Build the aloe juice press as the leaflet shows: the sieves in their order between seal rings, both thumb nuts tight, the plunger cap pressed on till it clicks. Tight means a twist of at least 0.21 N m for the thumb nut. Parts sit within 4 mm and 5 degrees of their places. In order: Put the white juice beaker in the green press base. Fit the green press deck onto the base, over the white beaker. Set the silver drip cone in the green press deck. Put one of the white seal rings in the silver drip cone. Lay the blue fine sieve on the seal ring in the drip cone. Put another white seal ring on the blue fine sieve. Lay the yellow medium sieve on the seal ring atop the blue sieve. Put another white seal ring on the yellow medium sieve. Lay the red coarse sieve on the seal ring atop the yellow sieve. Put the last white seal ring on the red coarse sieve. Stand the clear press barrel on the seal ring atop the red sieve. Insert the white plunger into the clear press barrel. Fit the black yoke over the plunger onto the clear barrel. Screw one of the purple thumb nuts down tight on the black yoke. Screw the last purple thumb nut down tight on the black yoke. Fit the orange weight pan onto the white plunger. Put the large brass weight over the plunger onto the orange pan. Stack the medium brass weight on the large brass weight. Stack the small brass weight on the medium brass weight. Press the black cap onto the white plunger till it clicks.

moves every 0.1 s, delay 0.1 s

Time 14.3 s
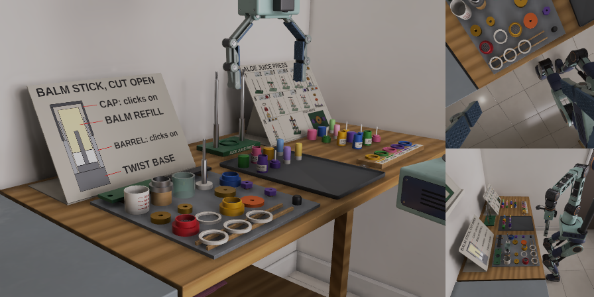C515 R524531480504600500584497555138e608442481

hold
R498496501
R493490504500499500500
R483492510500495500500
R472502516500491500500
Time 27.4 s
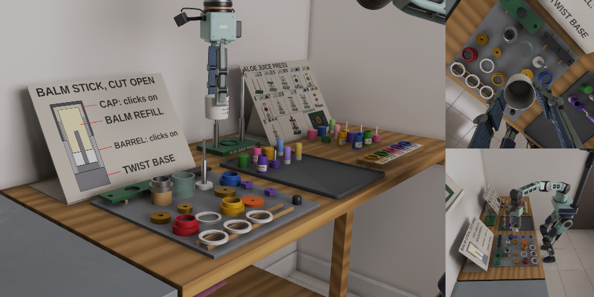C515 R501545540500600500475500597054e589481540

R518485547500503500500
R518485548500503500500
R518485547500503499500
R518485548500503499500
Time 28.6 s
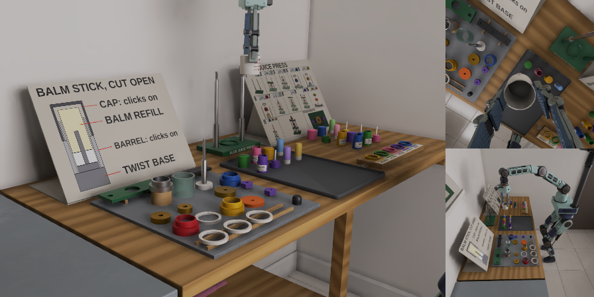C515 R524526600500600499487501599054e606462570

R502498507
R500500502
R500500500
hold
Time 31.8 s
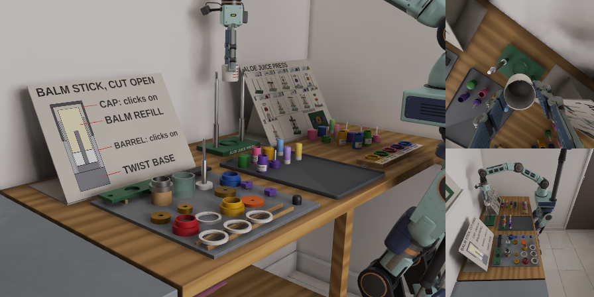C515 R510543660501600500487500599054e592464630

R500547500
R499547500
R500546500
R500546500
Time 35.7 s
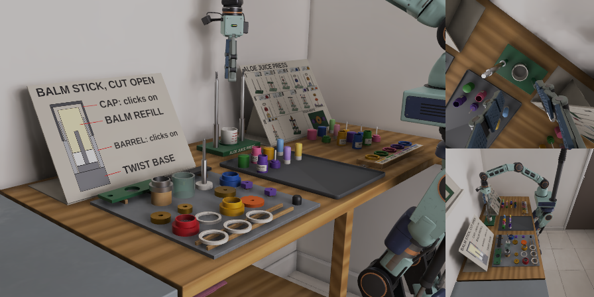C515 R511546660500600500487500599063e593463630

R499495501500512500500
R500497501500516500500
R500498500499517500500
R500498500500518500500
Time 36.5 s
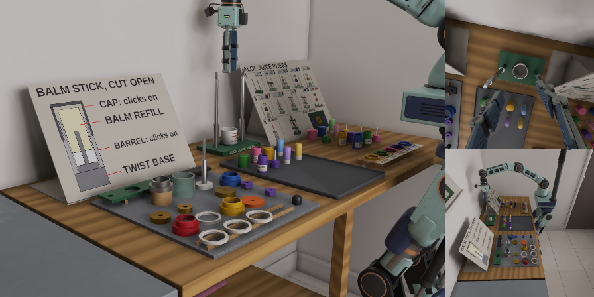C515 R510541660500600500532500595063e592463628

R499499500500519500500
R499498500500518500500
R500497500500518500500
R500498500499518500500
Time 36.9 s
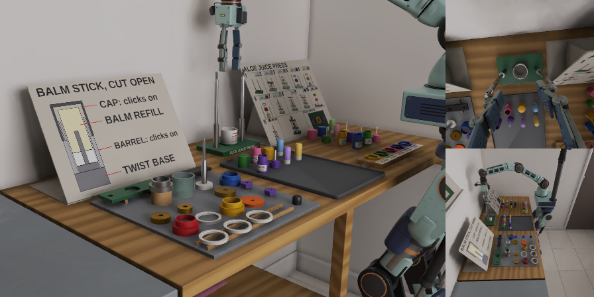C515 R510540660500600500558500582063e591463627

R499498500499518500500
R499499500500518500500
R499498500500518500500
R500497500500518500500
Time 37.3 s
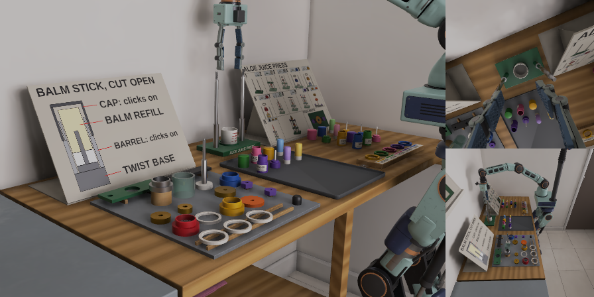C515 R510539660500600500578500562063e590464626

R500498501500518500505
R499498500500519500500
R499498500500519500500
R499499500500518500500
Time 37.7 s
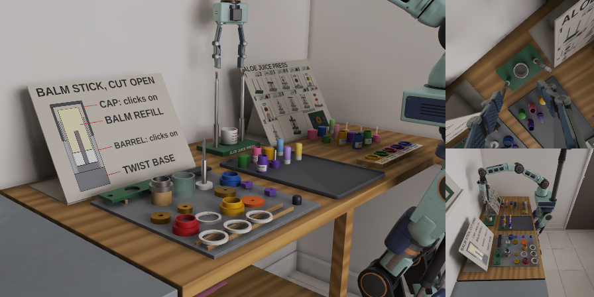C515 R510538661500600500593500537068e590464625

R499499500500518500500
R500498500500518500500
R500498500500518500500
R499497500500519500500
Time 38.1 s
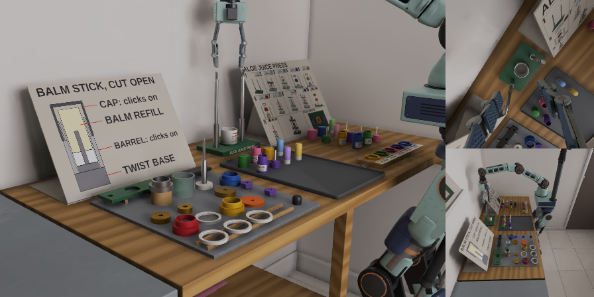C515 R509537661500600500599500510068e589464624

R499498500500519500500
R499498500500518500500
R499498500500518500500
R499498501500519500500
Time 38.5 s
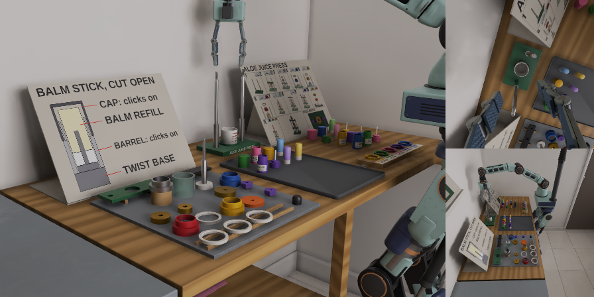C515 R509536661500600500598500481068e589465623

R499499501500519500500
R499498500500518500500
R499498499500518500500
R499498500500517500500
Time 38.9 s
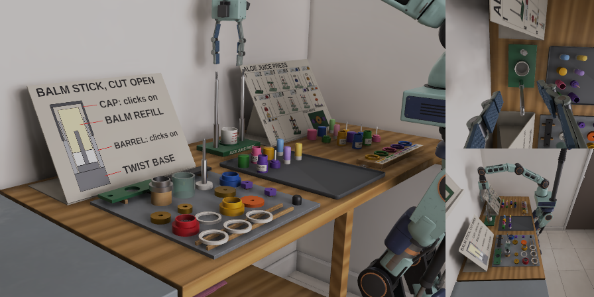C515 R508535661500600500589500454068e588466623

R499498501500515500500
R499497500499512500500
R498497500500508500500
R497498502
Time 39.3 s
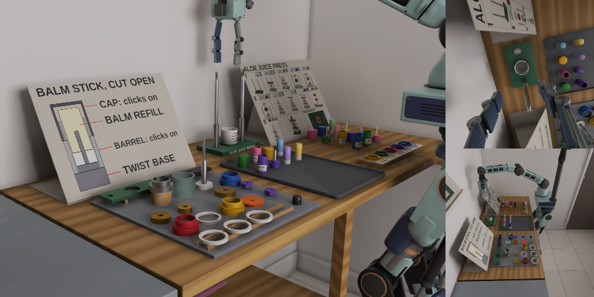C515 R508534661500600500576500435068e587467622

R496499501
hold
hold
hold
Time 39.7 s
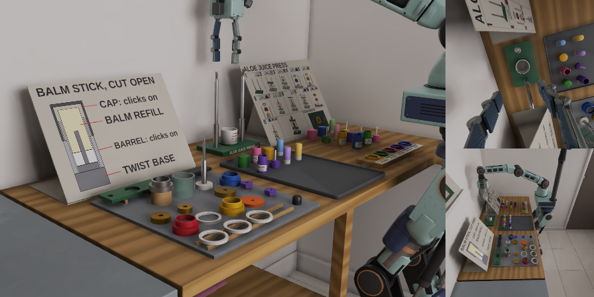C515 R507534661500600500574500432068e586469623

B498502500
B492507500
B484513500
R500499498500500500500 B476520500
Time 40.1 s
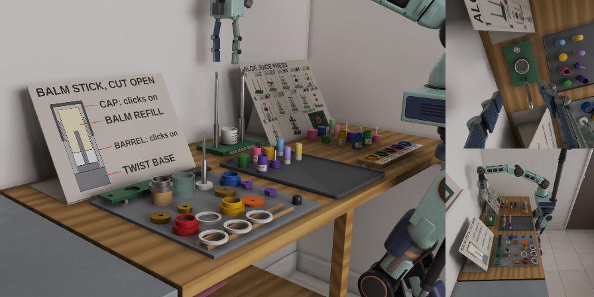C515 R507534660500600500574500433068e586469621

R500499499 B469526500
B464530500
B461532500
B460533501
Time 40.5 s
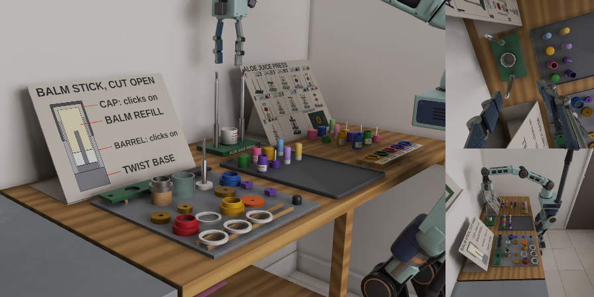C515 R509534643500600500574500433068e588469605

B461533501
B464530500
B468526500
B473522500
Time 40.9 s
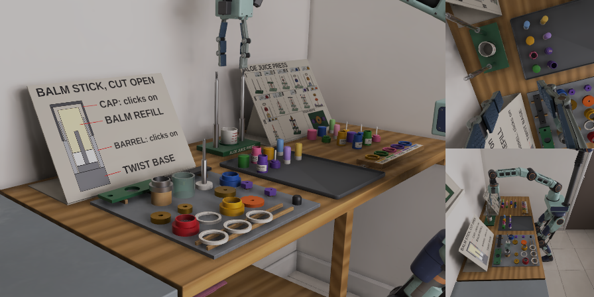C515 R512534620500600500574500433068e591469582

B481517500
B489510500
hold
B500502500
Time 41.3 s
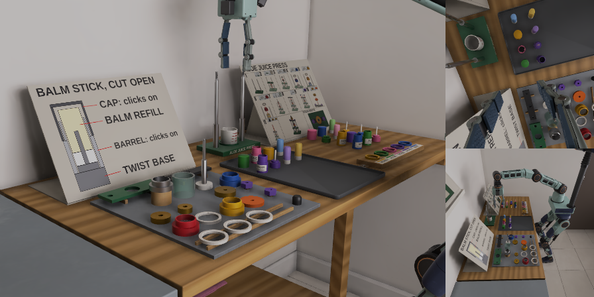C515 R513534608500600501574500433068e593469571

B500505500
B500509500
B500513500
B500516500
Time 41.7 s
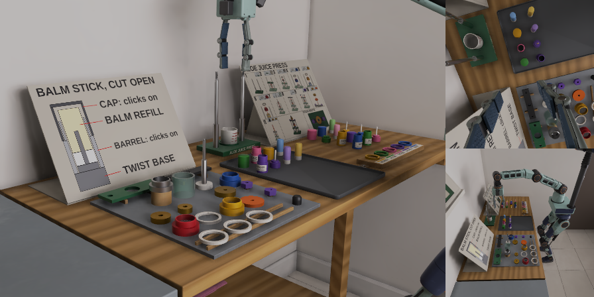C515 R512534607500600500574500433068e591469569

B499519501
B499522501
B500525500
B500527500
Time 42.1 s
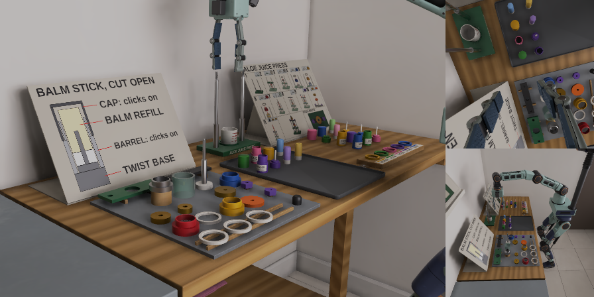C515 R507534601500600500574500433068e586469563

B500529501
B500531501
B500533500
B500535500
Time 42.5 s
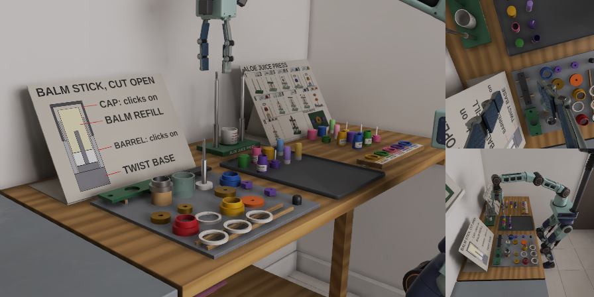C515 R498534591500600500574500433068e577469553

B500536501
B500537501
B500539501
B500539500
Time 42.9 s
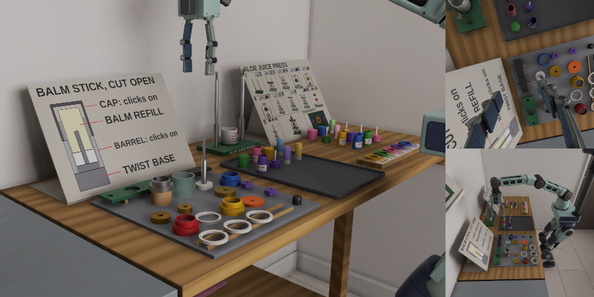C515 R487534579500600500574500433068e566469542

B500538500
B500538501
B500538501
B500537501
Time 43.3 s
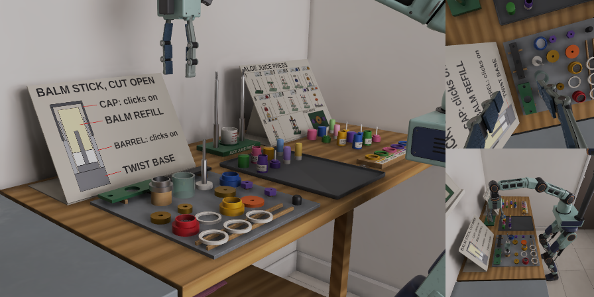C515 R475534566500600500574500433068e555469529

B500535501
B500534500
B500533500
B500531501
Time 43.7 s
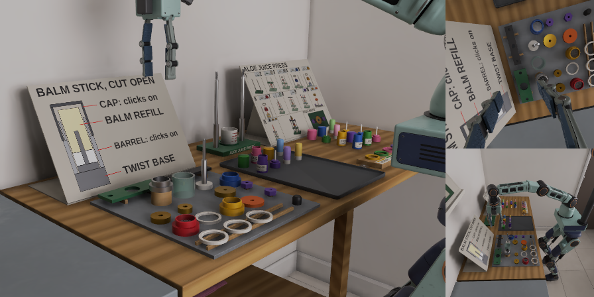C515 R464534554500600500574500433068e544469517

B500529501
B500526500
B500524500
B500521500
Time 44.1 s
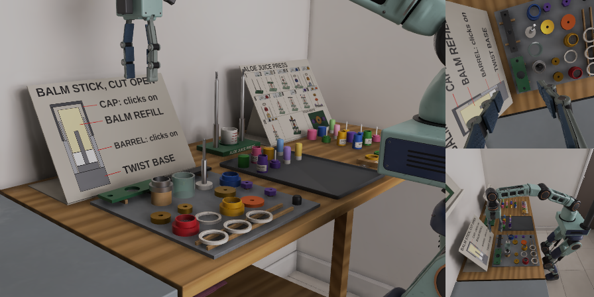C515 R455534544500600500575500433068e535469507

B500518501
B500515501
B500512500
B500508500
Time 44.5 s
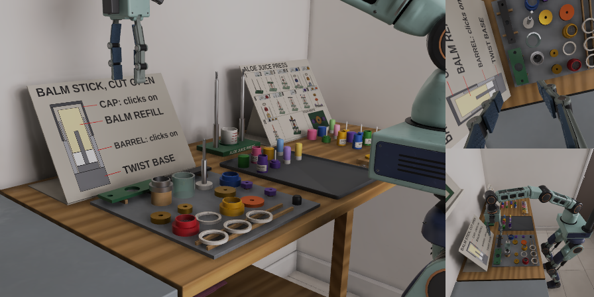C515 R450534538500600500575500434068e529469501

B500505500
hold
hold
hold
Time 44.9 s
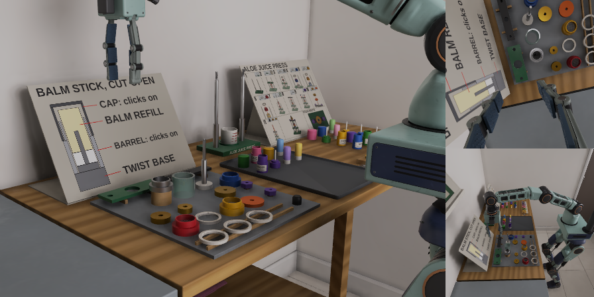C515 R448534536500600500575500434068e528469499

R499510501
R498523502500501500500
R498537503
R499544502500501500500
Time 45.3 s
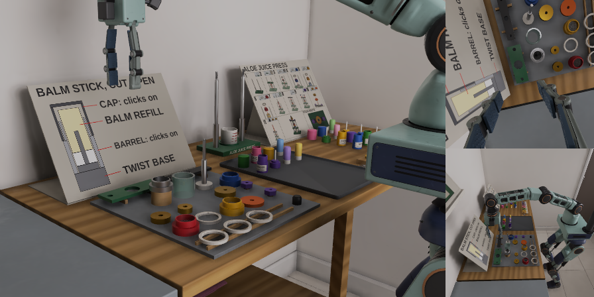C515 R448539536500600500574500433068e527470499

R499549501
R499549501
R500551500
R499548500
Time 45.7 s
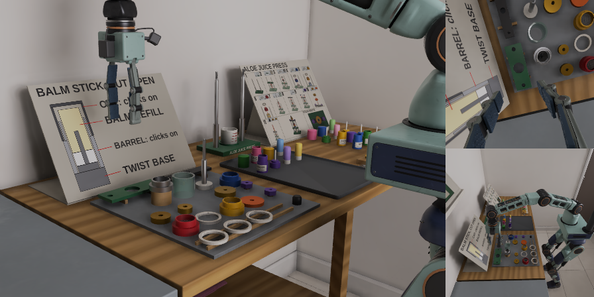C515 R448560537501600500574499432068e525475499

R500549500
R500548500
R499543500
R499536501
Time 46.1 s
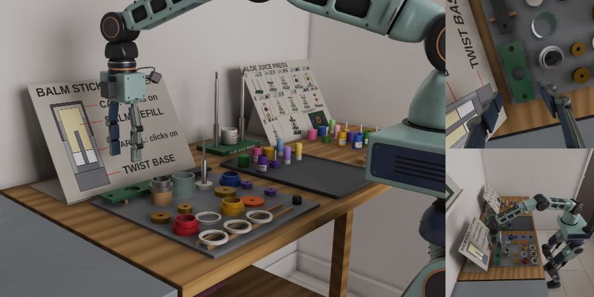C515 R448581537501600500574499433068e522483500

R499525501
R500516500
R500507500
hold
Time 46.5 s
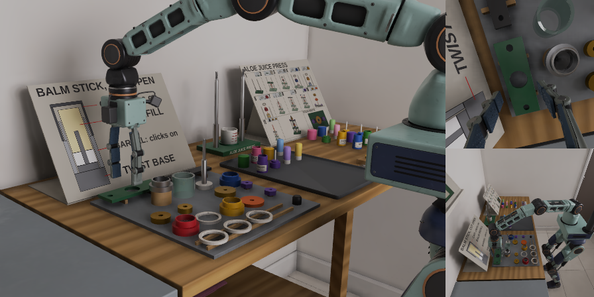C515 R448594537501600500574500432068e521491501

hold
R500509499
R501518498
R501519498
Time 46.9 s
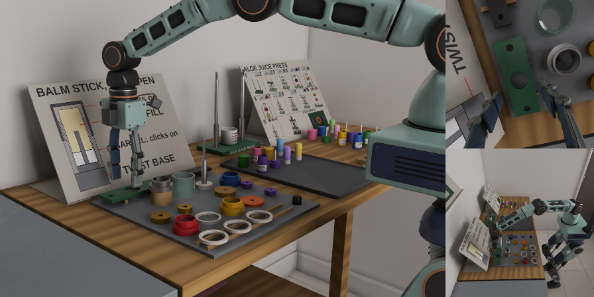C515 R448595537500600500574500433068e520492501

R500512500
R500506500
hold
hold
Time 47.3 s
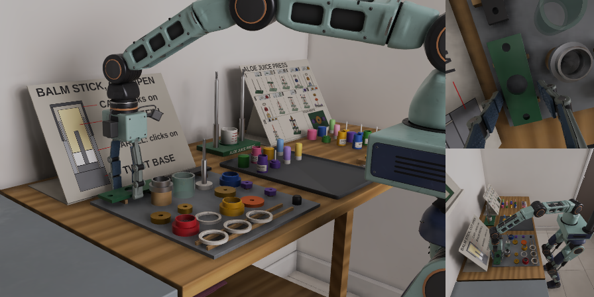C515 R448601537500600500574500433068e520495501

R499500500500500501481
hold
hold
hold
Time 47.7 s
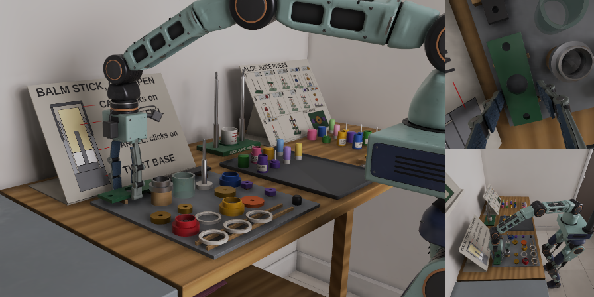C515 R448601537499600500574501433061e520495501

hold
hold
R501499500
R501492500
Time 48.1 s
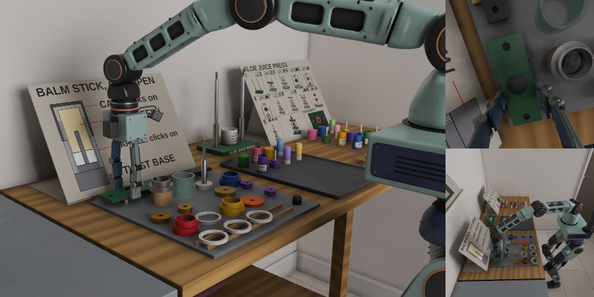C515 R448601537500600500574500433056e520495501

R500484500
R499478500
R500477500500500499500
R500482500
